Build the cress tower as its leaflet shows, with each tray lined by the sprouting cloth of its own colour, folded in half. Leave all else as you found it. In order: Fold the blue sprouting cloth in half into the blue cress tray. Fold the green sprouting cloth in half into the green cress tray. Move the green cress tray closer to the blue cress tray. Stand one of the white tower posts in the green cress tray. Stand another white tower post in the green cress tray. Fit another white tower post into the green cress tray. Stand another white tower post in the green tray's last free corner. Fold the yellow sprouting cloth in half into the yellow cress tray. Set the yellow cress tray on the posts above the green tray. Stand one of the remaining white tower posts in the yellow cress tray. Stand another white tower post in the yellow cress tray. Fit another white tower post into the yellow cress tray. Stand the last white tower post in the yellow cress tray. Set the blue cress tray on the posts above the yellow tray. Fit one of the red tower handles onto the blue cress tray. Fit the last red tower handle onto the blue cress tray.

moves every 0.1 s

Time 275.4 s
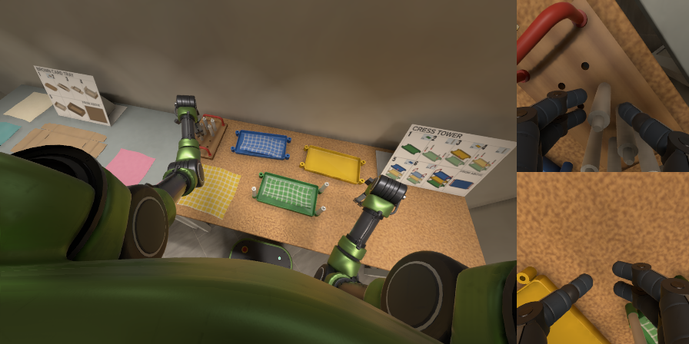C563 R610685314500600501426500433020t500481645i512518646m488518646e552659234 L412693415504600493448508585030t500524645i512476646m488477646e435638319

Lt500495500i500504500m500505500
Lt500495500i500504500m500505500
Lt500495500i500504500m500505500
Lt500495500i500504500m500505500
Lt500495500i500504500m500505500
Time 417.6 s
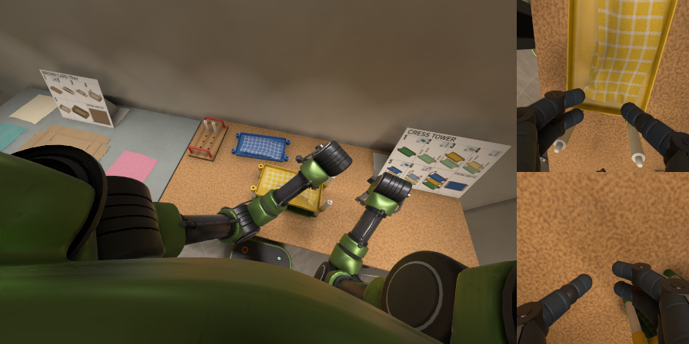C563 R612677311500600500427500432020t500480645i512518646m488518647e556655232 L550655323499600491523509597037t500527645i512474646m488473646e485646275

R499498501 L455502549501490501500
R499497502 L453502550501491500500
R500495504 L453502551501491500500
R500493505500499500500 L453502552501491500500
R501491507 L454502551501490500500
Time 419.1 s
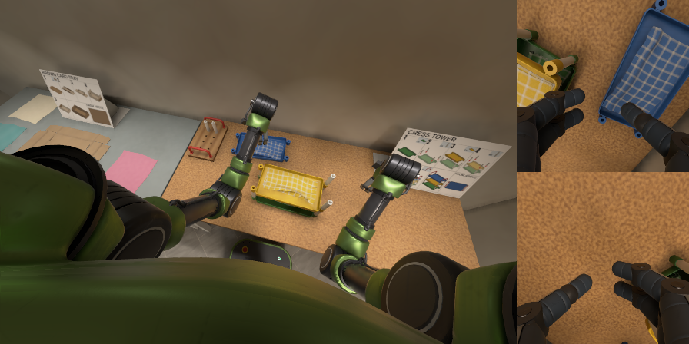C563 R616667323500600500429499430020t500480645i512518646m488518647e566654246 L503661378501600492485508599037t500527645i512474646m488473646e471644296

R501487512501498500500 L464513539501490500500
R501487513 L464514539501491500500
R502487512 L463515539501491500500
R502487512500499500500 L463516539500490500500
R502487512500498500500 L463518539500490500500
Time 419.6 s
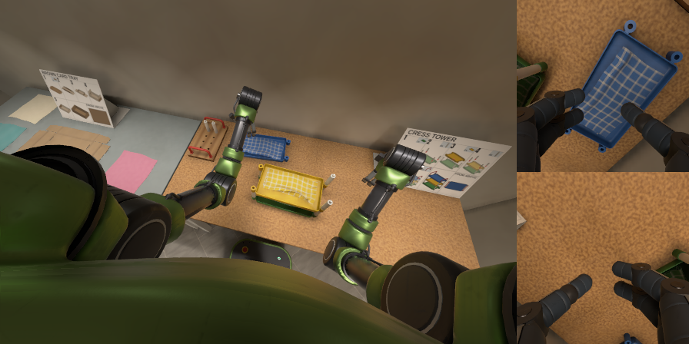C563 R617662328500600500430500428020t500480645i512518646m488518647e569653252 L489667394502600492472508596037t500527645i512474646m488473646e467640305

R502488512 L464518540501490500500
R502488512 L464519540501491500500
R502488511500499500500 L465519538501491500500
R502488511 L466518536501491501500
R502490510500499499500 L470516532501492501500
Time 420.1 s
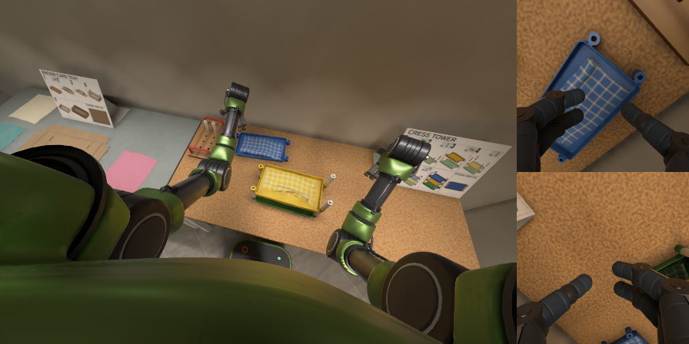C563 R618657333499600500432500427020t500480645i512518646m488518647e572651257 L473676411503600492458508591037t500527645i512474646m488473646e462634314

R501491508500499499500 L474514527501493500500
R501493506500499500500 L480511521501495500500
L485508515501496500500
R500496502 L491504509
R500498500 L495501503
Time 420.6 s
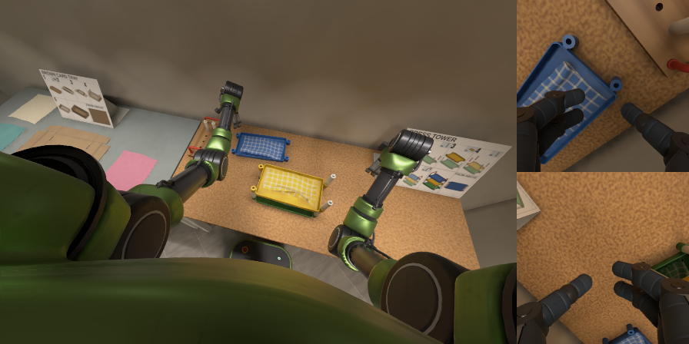C563 R619655336500600500433500426020t500480645i512518646m488518647e574650261 L467680419504600493453508588037t500527645i512474646m488473646e460628321

hold
L499499499500500500500
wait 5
R500500498
hold
hold
R500499499 B501504502
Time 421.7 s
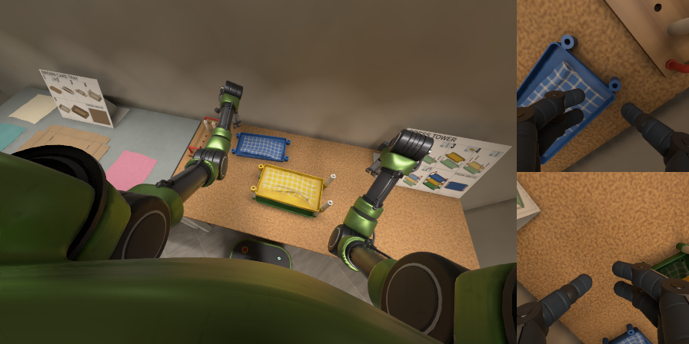C563 R619655336500600500433500426020t500480645i512518646m488518647e574650261 L466680419503600493452508588037t500527645i512474646m488473646e460628322

B505516505
L499499499 B510531510
B514544513
B515549516
B514546515
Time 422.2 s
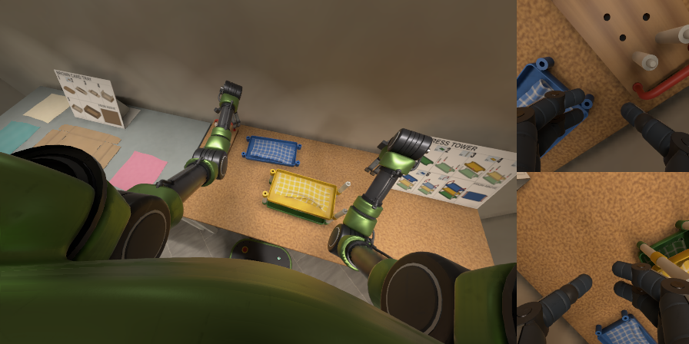C562 R613654342499600500432500426020t500480645i512518646m488518647e567648268 L460679426503600493453508588037t500527645i512474646m488473646e453626329

B511534511
B506517505
hold
hold
hold
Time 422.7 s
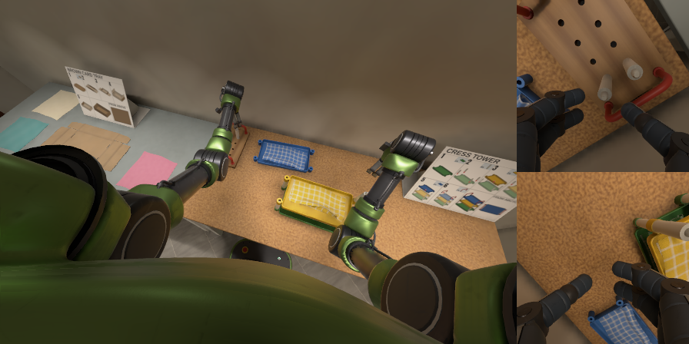C562 R623656336500600500432500427020t500480645i512518646m488518647e576651262 L471680421503600493454508588037t500527645i512474646m488473646e463629323

hold
hold
hold
hold
hold
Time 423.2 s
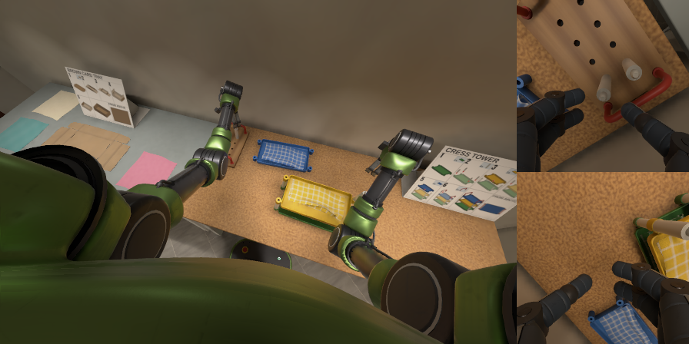C562 R620656338500600500432500427020t500480645i512518646m488518647e575651263 L468681422504600493453508588037t500527645i512474646m488473646e462629325

hold
hold
hold
hold
L498502500
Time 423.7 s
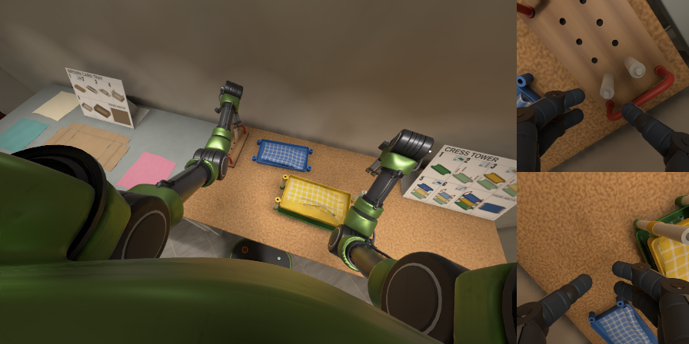C563 R618655334500600500432500427020t500480645i512518646m488518647e572649260 L466679420503600493454508588037t500527645i512474646m488473646e459627322

L499504500
L500508500
L500511500
L500514500
L499515500
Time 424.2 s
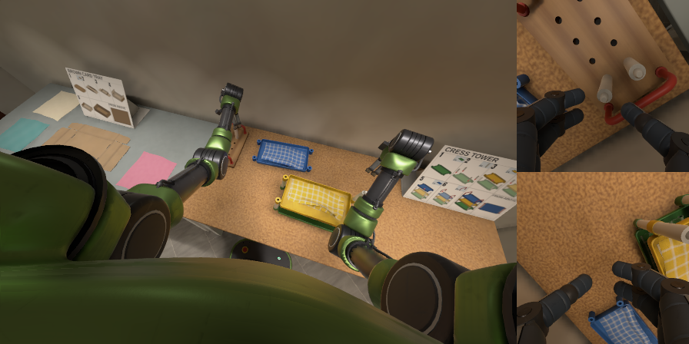C563 R618654334500600500432500427020t500480645i512518646m488518647e572649260 L467683420503600493454508588037t500527645i512474646m488473646e459627322

L499516500
L499516500
L499515499
L499515499
L499515499
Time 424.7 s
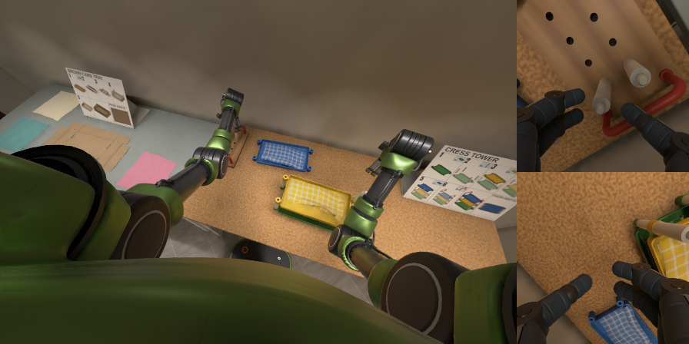C563 R618654334500600500432500427020t500480645i512518646m488518647e572649260 L466689420503600493454508588037t500527645i512474646m488473646e459627323

L500515499
L500513499
L500509499
L500505498
hold
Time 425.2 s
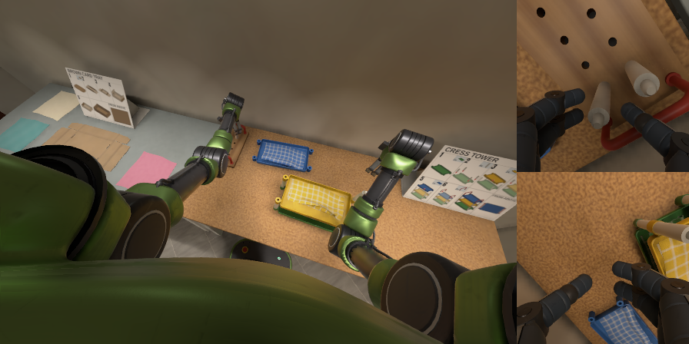C563 R618655334500600500432500427020t500480645i512518646m488518647e572649260 L466694420503600493454508588037t500527645i512474646m488473646e459626323

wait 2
L499499499
hold
Lt500495500i500504500m500505500
hold
Lt500495500
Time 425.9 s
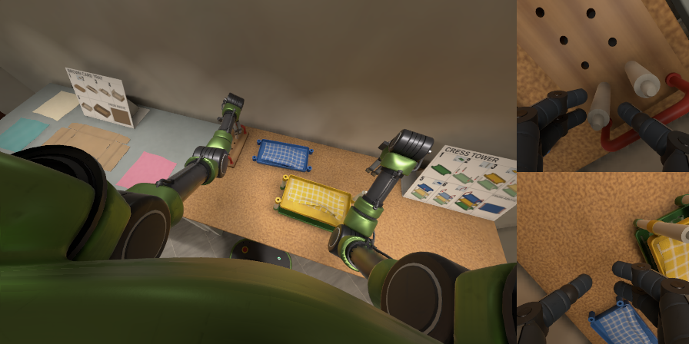C563 R618655334500600500432500427020t500480645i512518646m488518647e572649260 L466695420503600493454508588030t500523645i512477646m488477646e459626323

Lt500495500i500504500m500505500
Lt500495500i500504500m500504500
Lt500495500m500504500
Lt500495500i500504500m500505500
Lt500495500i500504500
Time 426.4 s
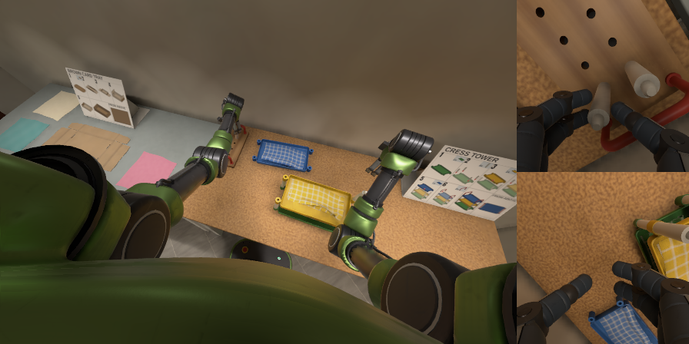C563 R618654334500600500432500427020t500480645i512518646m488518647e572649260 L466695420503600493454508588017t500516645i512481646m488483646e459626323

Lt500495500m500505500
Lt500495500i500504500m500505500
Lt500501500i500504501m500499500
hold
Lt500493497i500503499m500506498
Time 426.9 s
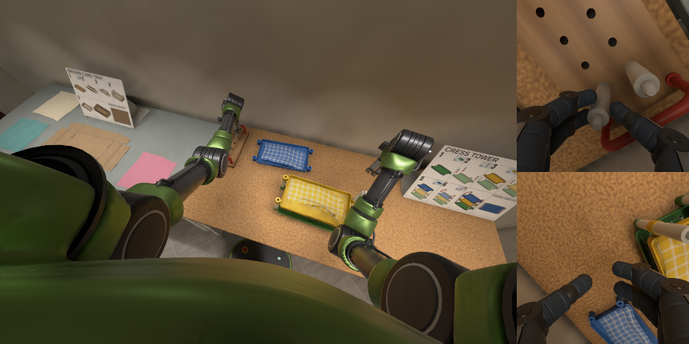C563 R618654334500600500432500427020t500480645i512518646m488518647e572649260 L466695420503600493454508588014t500515646i512485647m488483647e459626323

Lt500480491i500511494m500515494
Lt500474487i500516492m500520492
Lt500477488m500520492
Lt500479489
Li500516493
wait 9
L500499499
L501499498t500480490m500521491
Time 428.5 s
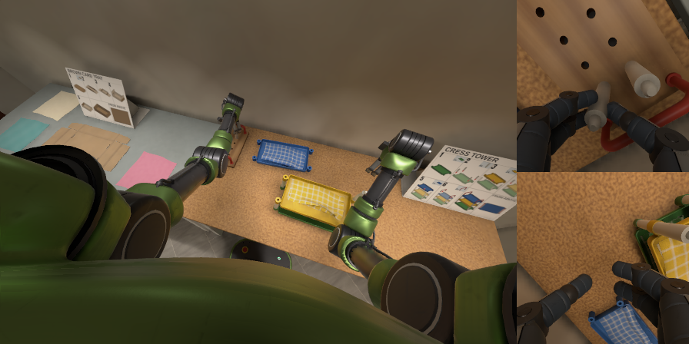C563 R618655334500600500432500427020t500480645i512518646m488518647e572649260 L466695420503600493454508588008t500511644i512487646m488484646e459626323

hold
hold
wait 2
L499496499
L499493499
L499491499
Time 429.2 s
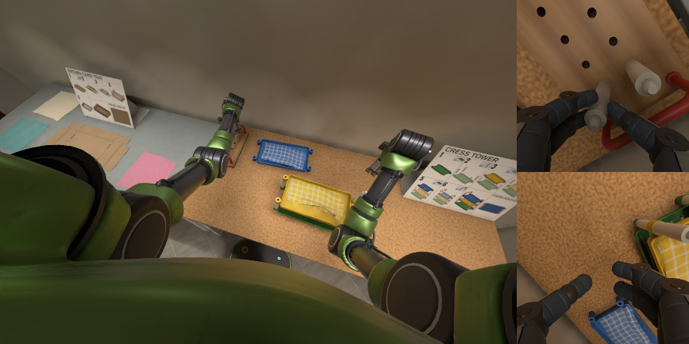C563 R618655334500600500432500427020t500480645i512518646m488518647e572649260 L467694420503600493454508588008t500511644i512487646m488484646e459626323

L500490499
L500491498
L500491498
L500491499
L500490499
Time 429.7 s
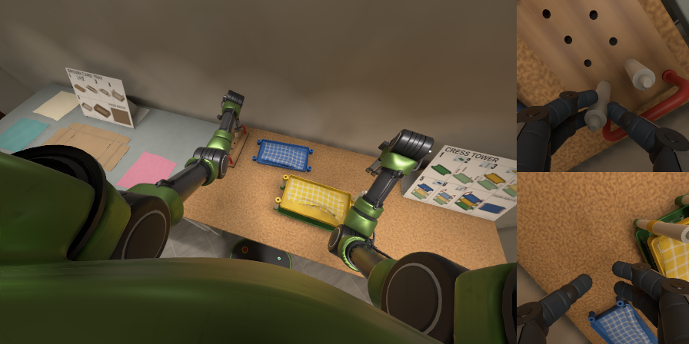C563 R618654334500600500432500427020t500480645i512518646m488518647e572649260 L467691420503600493454508588008t500511644i512487646m488484646e459627323

L500489499
L500487498
L500483498
L501478498
L502472498500501500500
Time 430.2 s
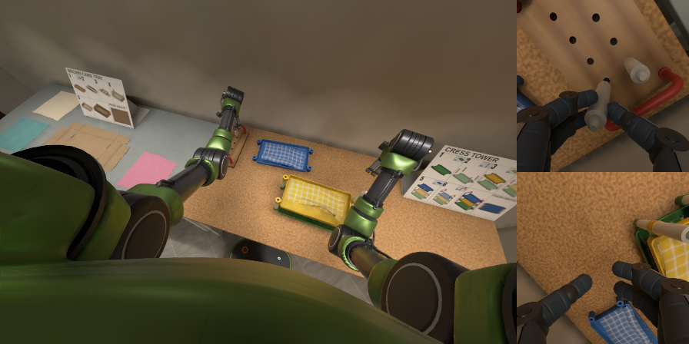C563 R618654334500600500432500427020t500480645i512518646m488518647e572649260 L467685420503600493454508588008t500511644i512487646m488484646e459627322

L504468497
L505466495
L507466495
L508469494500501500500
L510472493
